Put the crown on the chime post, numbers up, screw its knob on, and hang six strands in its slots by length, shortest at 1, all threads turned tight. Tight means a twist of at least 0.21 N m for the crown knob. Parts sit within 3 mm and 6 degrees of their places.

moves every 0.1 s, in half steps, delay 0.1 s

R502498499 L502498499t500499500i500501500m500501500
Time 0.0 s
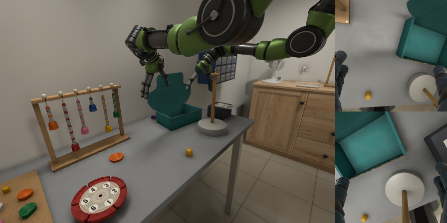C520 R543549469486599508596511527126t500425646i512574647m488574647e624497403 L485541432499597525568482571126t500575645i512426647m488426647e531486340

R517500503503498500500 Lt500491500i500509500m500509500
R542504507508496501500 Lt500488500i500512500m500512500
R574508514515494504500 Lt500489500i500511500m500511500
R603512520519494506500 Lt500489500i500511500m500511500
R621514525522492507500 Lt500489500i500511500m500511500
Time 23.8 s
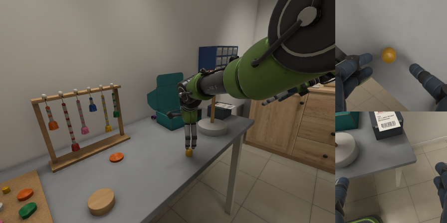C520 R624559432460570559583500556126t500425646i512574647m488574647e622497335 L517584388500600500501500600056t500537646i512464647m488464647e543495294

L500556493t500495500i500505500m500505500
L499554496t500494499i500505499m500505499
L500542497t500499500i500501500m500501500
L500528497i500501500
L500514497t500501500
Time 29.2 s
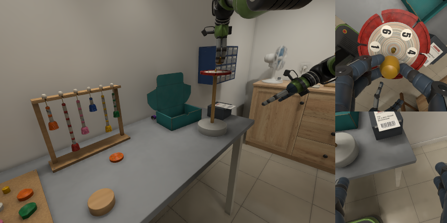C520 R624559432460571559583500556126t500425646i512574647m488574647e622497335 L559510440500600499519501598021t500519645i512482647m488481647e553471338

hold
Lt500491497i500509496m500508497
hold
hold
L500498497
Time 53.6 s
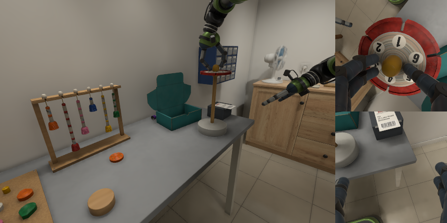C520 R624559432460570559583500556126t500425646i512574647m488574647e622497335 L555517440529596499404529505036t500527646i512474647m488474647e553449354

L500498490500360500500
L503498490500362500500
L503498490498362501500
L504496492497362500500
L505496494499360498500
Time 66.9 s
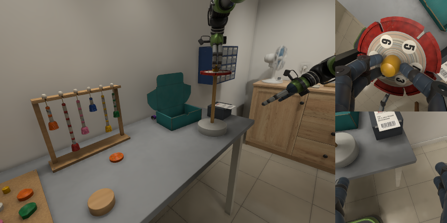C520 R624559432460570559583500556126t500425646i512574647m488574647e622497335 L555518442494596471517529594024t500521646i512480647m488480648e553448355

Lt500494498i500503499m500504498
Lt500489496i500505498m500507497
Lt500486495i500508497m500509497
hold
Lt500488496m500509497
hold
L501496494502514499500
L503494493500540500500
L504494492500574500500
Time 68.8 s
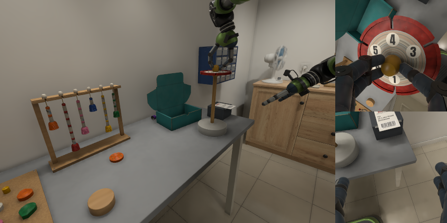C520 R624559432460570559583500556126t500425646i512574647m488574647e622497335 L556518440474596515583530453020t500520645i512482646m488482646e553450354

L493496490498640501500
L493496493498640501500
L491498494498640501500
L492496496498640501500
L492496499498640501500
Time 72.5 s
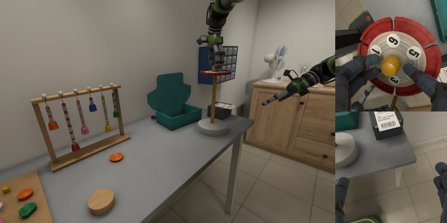C520 R624559432460570559583500556126t500425646i512574647m488574647e622497335 L555518441504596471487529595036t500527646i512474646m488474647e553448355

L497494492511428505500
L497496490517398510500
L499498488522378517500
L500498490523370523500
L500500493518372526500
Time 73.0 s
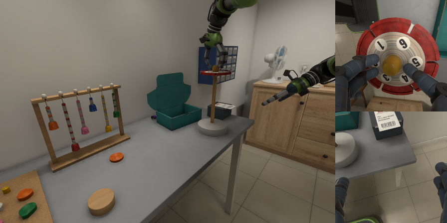C520 R624559432460570559583500556126t500425646i512574647m488574647e622497335 L555517441512598484439520576036t500527646i512474646m488474647e555457349

L502502496514384527500
L500504497507406524500
L502502496503442515500
L499498496
hold
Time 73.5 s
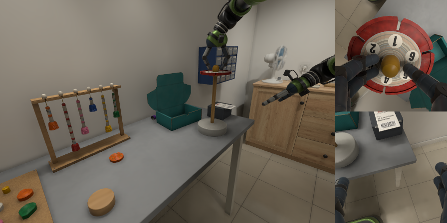C520 R624559432460570559583500556126t500425646i512574647m488574647e622497335 L555518441501600500401501511036t500527646i512474646m488474647e561449354

hold
hold
hold
hold
hold
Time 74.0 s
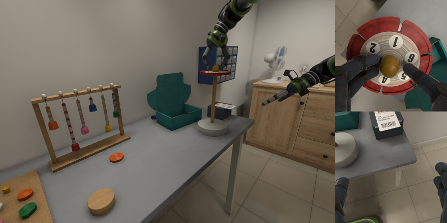C520 R624559432460570559583500556126t500425646i512574647m488574647e622497335 L555518440501600500400501508036t500527646i512474646m488474647e561448354

hold
Lt500495500i500504500m500505500
L500498493
Lt500495500i500504500m500505500
Lt500495500i500504500m500505500
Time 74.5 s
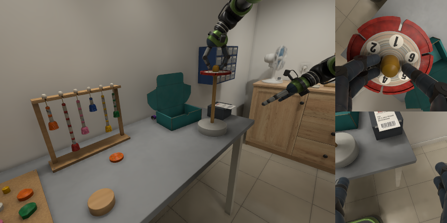C520 R624559432460570559583500556126t500425646i512574647m488574647e622497335 L555518441501600500400501508030t500524646i512476646m488477647e561448354

Lt500495500i500504500m500505500
Lt500499500i500504501m500502500
Li500504501m500500499
Lt500496499i500501500m500503499
Lt500486495i500507497m500511497
Lt500479492i500512495m500516495
Lt500481492i500512495
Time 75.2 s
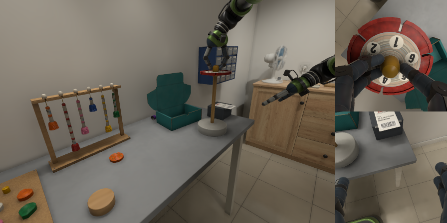C520 R624559432460570559583500556126t500425646i512574647m488574647e622497335 L555518440501600500400501508022t500520646i512481647m488481647e561448354

Li500512495
hold
hold
L501498494501506502500
L501498494501520502500
L502500496500540500500
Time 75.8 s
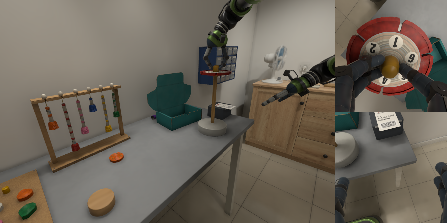C520 R624559432460570559583500556126t500425646i512574647m488574647e622497335 L555518440500600500400500510020t500518645i512482646m488481647e561449354

L502500496500562500500t500480491i500514495m500517494
L500500497500576500500t500477490i500516494m500519493
L502500496500584500500t500475488i500517493m500520492
L502500496500586500500
L502500496501588502500
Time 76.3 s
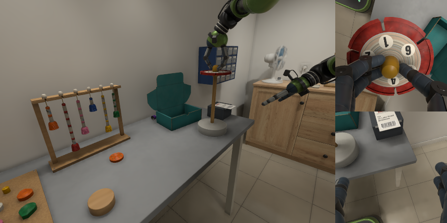C520 R624559432460570559583500556126t500425646i512574647m488574647e622497335 L555519441500600499416501555019t500518645i512483646m488482646e560461346

L502500496503588500500
L502500496502588499500
L502500496502584499500
L502500496502580499500
L501500494502566499500
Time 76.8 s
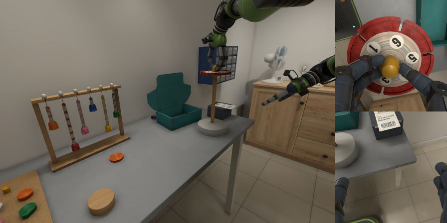C520 R624559432460570559583500556126t500425646i512574647m488574647e622497335 L555519441500600499465501594019t500518645i512483646m488483646e556470339

L501498494502544499500
hold
hold
hold
hold
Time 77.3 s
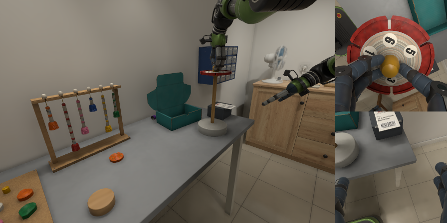C520 R624559432460570559583500556126t500425646i512574647m488574647e622497335 L556519441500600500488500599019t500518645i512482646m488483646e554472337

hold
hold
hold
Li500519493m500518493
Lt500485494i500512496m500511496
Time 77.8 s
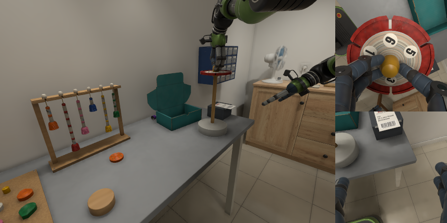C520 R624559432460570559583500556126t500425646i512574647m488574647e622497335 L556519441501600500488500599019t500518645i512482646m488483646e554472337

Lt500497499i500502499m500502499
Lt500501500i500499500m500499500
Lt500502500i500498500m500498500
Lt500503500i500497500m500497500
Lt500505500i500494500m500494500
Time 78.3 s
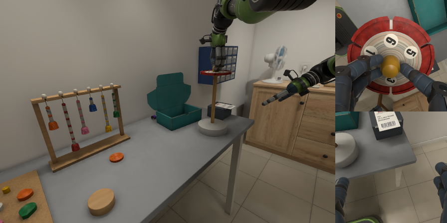C520 R624559432460570559583500556126t500425646i512574647m488574647e622497335 L555519441501600500488500599024t500521645i512480646m488481646e554472337

Lt500506500m500493500
Lt500504500
Lm500498500
hold
L500498497501490502500
L500496497500466500500
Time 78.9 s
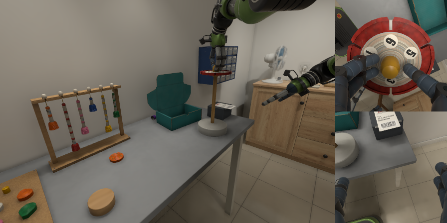C520 R624559432460570559583500556126t500425646i512574647m488574647e622497335 L555519441501600500489500599036t500527645i512474646m488474646e553472337

L502494499500438500500
L502496499500414500500
L502498499501414502500
L499500498501440502500
hold
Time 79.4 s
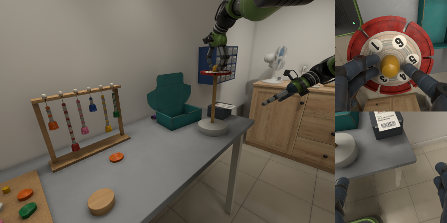C520 R624559432460570559583500556126t500425646i512574647m488574647e622497335 L555519441501600500448501585036t500527645i512474646m488474646e557469340

hold
hold
hold
hold
hold
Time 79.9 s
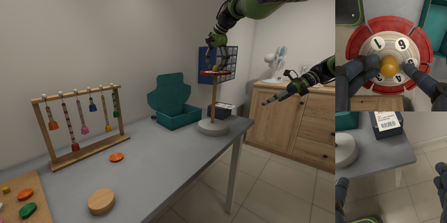C520 R624559432460570559583500556126t500425646i512574647m488574647e622497335 L555518441500600500437500578036t500527645i512474646m488474646e558468341

hold
hold
L500498497
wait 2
L501498494t500495500i500504500m500505500
L499498491
Lt500495500m500505500
Lt500495500i500504500m500505500
Lt500495500m500505500
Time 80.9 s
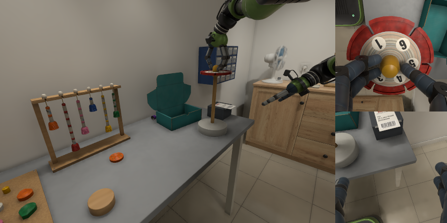C520 R624559432460570559583500556126t500425646i512574647m488574647e622497335 L555518441500600500438500578027t500522645i512478646m488478646e558468340

L499500496500502500500t500501500i500504500m500499500
L500500497500516500500t500501500i500504501m500499500
L500502497500532500500i500501501
L500500497500552500500t500489496i500505498m500509497
L500500497500564500500t500481493i500511495m500515495
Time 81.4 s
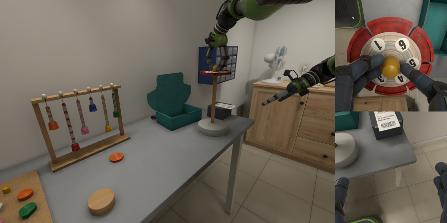C520 R624559432460570559583500556126t500425646i512574647m488574647e622497335 L555519441500600500444500583025t500522646i512481647m488479647e557469340

L500498497500568500500t500487496i500507497m500509498
L500498497500564500500t500486495i500508497m500510497
L499498496502544499500t500484494i500511496m500512496
L499498496502524499500t500482492i500513495m500514495
Lt500480491i500515494m500515494
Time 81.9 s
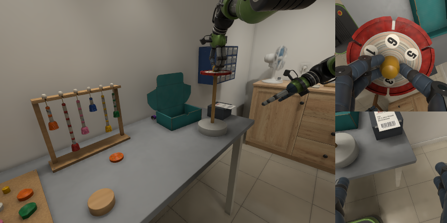C520 R624559432460570559583500556126t500425646i512574647m488574647e622497335 L555519441500600499485501599020t500519645i512482646m488482646e554472337

Lt500477490i500517494m500516494
Lt500477489i500518493m500517493
hold
hold
hold
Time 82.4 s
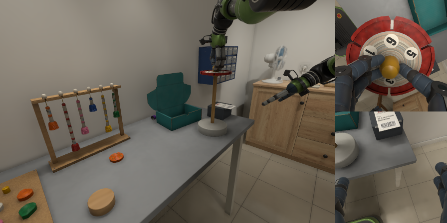C520 R624559432460570559583500556126t500425646i512574647m488574647e622497335 L555519441500600500488500599019t500518644i512482646m488482646e554472337

hold
hold
hold
hold
hold
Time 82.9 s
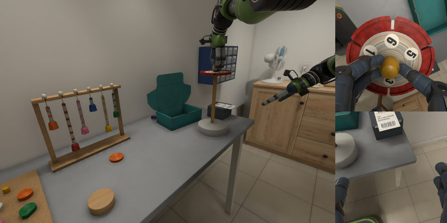C520 R624559432460570559583500556126t500425646i512574647m488574647e622497335 L555519441500600500488500599019t500518644i512482646m488482646e554472337

hold
Lt500488496i500509497m500509497
Lt500501500i500501500m500501500
Lt500501500i500499500m500499500
Lt500502500i500497500m500497500
Lt500503500i500496500m500496500
Lt500505500i500494500m500495500
Lt500505500m500495500
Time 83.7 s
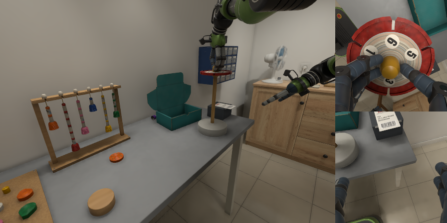C520 R624559432460570559583500556126t500425646i512574647m488574647e622497335 L555519441500600500488500599026t500521645i512479646m488479646e554472337

hold
hold
hold
L500496497500486500500
L502494499500460500500
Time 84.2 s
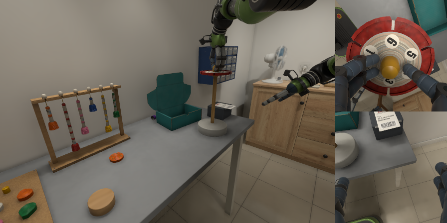C520 R624559432460570559583500556126t500425646i512574647m488574647e622497335 L555519441500600500488500599035t500526645i512475646m488474646e554472337

L502492499500432500500
L502496499500412500500
L500498497501418502500
L500498497501448502500
hold
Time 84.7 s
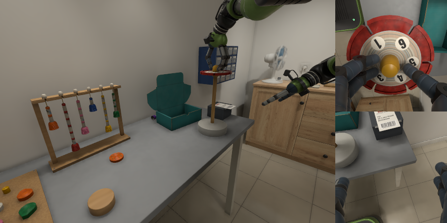C520 R624559432460570559583500556126t500425646i512574647m488574647e622497335 L555518441501600500442500581035t500526645i512474646m488474646e557469340

hold
hold
hold
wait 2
L499500496t500496500i500504500m500505500
L495500493
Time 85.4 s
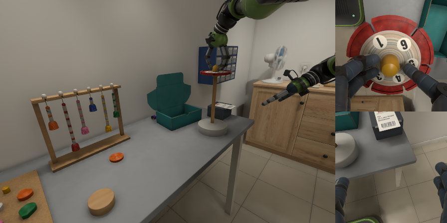C520 R624559432460570559583500556126t500425646i512574647m488574647e622497335 L555518441500600500438500578035t500526645i512474646m488474646e558468341

hold
Lt500496500i500504500m500504500
Li500504500m500504500
L499498496500502500500t500497500i500504500m500499500
L499498496500514500500t500497501i500504501m500499500
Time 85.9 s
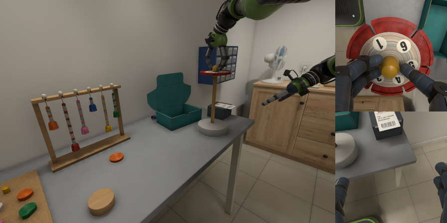C520 R624559432460570559583500556126t500425646i512574647m488574647e622497335 L555519440500600500438500578024t500521645i512480646m488479647e557468340

L500500497500532500500t500497499i500502499m500504499
L500500497500552500500t500488495i500509496m500513496
L500502497500564500500t500484493i500513495m500516495
L500500497502568499500t500483493i500513495m500515495
L503498498502564499500t500481492i500512496m500517494
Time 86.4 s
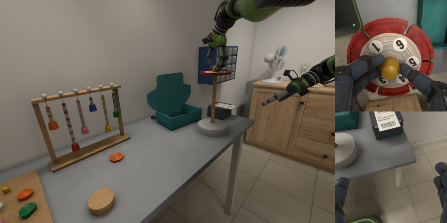C520 R624559432460570559583500556126t500425646i512574647m488574647e622497335 L555519440500600499459501591020t500519644i512483645m488480646e556470338

L505498497502546499500t500479491i500512496m500519493
Lt500478489i500512495m500520492
L502498496i500514495
hold
hold
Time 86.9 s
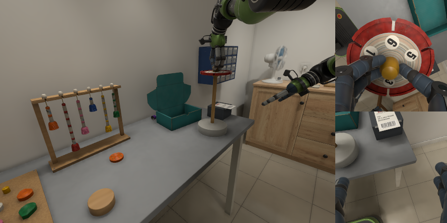C520 R624559432460570559583500556126t500425646i512574647m488574647e622497335 L555519441500600500488500599019t500518644i512484645m488481646e554472337

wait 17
Lt500486495i500510497m500512496
Lt500497499i500502499m500503499
Lt500501500i500499500m500499500
Lt500502500i500498500m500498500
Lt500503500i500497500m500497500
Lt500504500i500494500m500495500
Lt500505500i500493500
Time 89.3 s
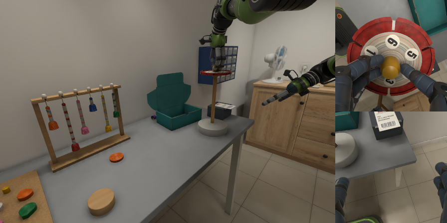C520 R624559432460570559583500556126t500425646i512574647m488574647e622497335 L555519440500600500488500599026t500522644i512481646m488478646e553472337

Lt500503501i500494501
L499490496501498502500t500502501i500497501m500498500
L499470496500492500500
L497450495500482497500
L481440491499470488500
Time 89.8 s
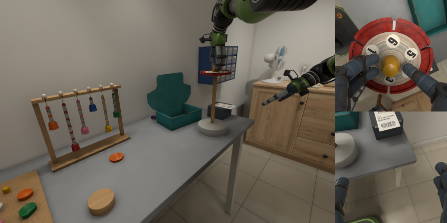C520 R624559432460570559583500556126t500425646i512574647m488574647e622497335 L555517440500600500486500599035t500527645i512474647m488474646e554472337

L458446486500456476500
L426466479500440458500
L402486472502428444500
L388496466503420434500
L384500464503418432500
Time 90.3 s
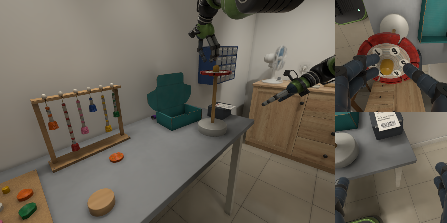C520 R624559432460570559583500556126t500425646i512574647m488574647e622497335 L543509437525597505450509586036t500527645i512474647m488474646e547473336

L386500463503418432500
L389502464503418432500
L390502463503416434500
L391502464503414434500
L390502463501414436500
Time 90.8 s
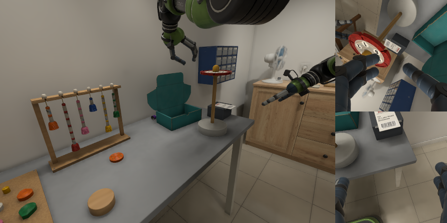C520 R624559432460570559583500556126t500425646i512574647m488574647e622497335 L519509431558574534421542544036t500527645i512474647m488474646e532479326

L391502464501414436500
L393502463500414434500
L394502465500414434500
L396502464501414436500
L397502465499414437500
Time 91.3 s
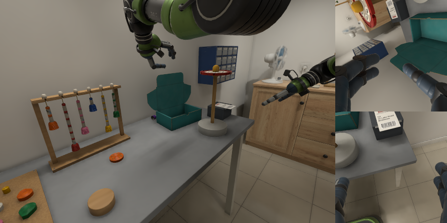C520 R624559432460570559583500556126t500425646i512574647m488574647e622497335 L496509425553545572438578496036t500527645i512474647m488474646e524484315

L400502466499414437500
L400502466498414435500
L401500467498414435500
L399500468498414435500
L400500470498414435500
